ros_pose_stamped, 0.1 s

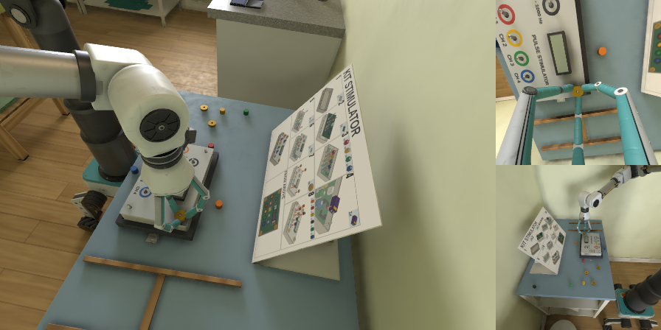R 484 -407 61, -1 0 -100, 78 -63 0, 17, tips 0 -17 197, 13 6 198, -12 7 198. Base. Camera 627 -631 557, -4 62 -78, 98 16 8
pose: {position: {x: 0.4838, y: -0.4075, z: 0.0611}, orientation: {x: -0.903, y: -0.430, z: 0.003, w: 0.001}}
gripper: {position: 0.0167}
thumb: {thumb_x: 0.0000, thumb_y: -0.0166, thumb_z: 0.1974}
index: {index_x: 0.0127, index_y: 0.0062, index_z: 0.1976}
middle: {middle_x: -0.0119, middle_y: 0.0066, middle_z: 0.1981}
base: {forward: 0.0000, left: 0.0000, turn_left: 0.000}

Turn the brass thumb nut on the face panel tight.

pose: {position: {x: 0.4832, y: -0.4069, z: 0.0617}, orientation: {x: -0.901, y: -0.434, z: 0.003, w: 0.001}}
gripper: {position: 0.0445}
thumb: {thumb_x: 0.0010, thumb_y: 0.0169, thumb_z: 0.1825}
index: {index_x: -0.0299, index_y: -0.0129, index_z: 0.1737}
middle: {middle_x: 0.0206, middle_y: -0.0305, middle_z: 0.1731}
